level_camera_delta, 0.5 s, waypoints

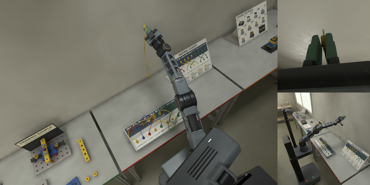R -35 653 962, -49 -30 82, -81 51 -30, 12. Base. Camera 1287, -11 81 58, 99 13 0

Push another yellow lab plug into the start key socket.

R497651512465500491488 B500500500
